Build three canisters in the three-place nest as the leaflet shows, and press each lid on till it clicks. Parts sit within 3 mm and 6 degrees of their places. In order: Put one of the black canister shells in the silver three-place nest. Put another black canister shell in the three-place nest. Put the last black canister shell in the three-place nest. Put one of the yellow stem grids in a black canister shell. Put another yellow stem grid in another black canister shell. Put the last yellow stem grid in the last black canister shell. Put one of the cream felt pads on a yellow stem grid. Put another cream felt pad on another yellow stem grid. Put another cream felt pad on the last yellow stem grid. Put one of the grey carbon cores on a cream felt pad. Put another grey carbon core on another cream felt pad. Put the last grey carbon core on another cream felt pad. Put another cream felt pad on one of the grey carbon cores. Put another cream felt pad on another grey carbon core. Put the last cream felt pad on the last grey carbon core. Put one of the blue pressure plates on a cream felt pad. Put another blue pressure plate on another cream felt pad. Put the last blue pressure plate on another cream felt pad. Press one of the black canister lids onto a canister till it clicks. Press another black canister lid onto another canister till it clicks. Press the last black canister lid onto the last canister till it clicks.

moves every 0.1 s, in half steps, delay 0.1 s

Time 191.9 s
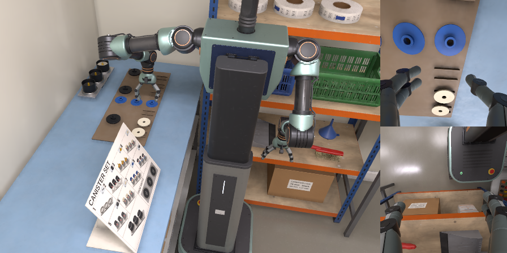C542 R627838567500600501401500517126t500425646i512574647m488574647e617737501 L454789625497598479599500486075t500546646i512454647m488455647e423691578

B434498500
B437498500
B444499500
B449499500
B459499500
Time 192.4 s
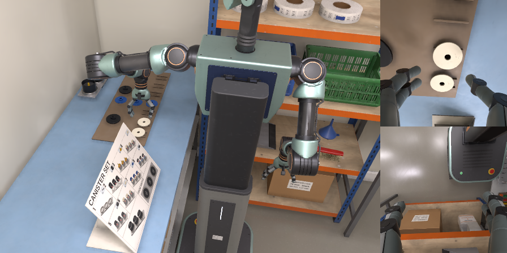C542 R623838536500600501401500517126t500425646i512574647m488574647e612737467 L450789594497598479599500486075t500546646i512454647m488455647e419691544

B470499500
B481499500
hold
hold
hold
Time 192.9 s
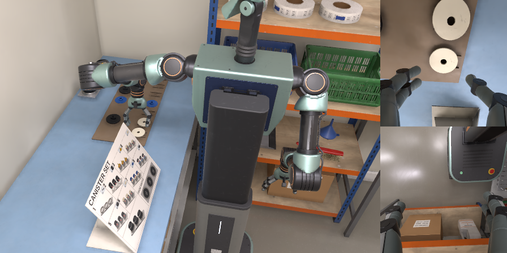C542 R620838519500600501401500517126t500425646i512574647m488574647e610738453 L447789577497598480599500486075t500546646i512454647m488455647e417692530

hold
hold
hold
hold
hold
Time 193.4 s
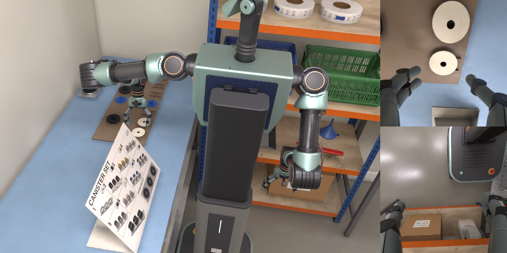C542 R620838520500600501401500517126t500425646i512574647m488574647e611737453 L447789578497598479599500486075t500546646i512454647m488455647e417691531

hold
L501508499
L499518496
L500518494
L500512494
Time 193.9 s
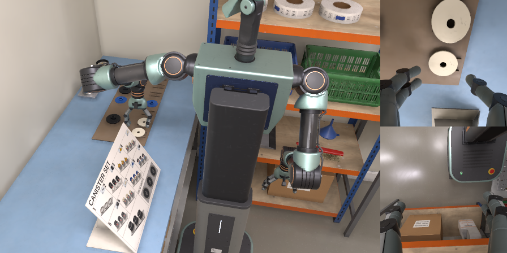C542 R620838520500600500401500517126t500425646i512574647m488574647e611737453 L447791578497598479599500486075t500546646i512454647m488455647e418696528

L503506497
hold
hold
hold
L499510499
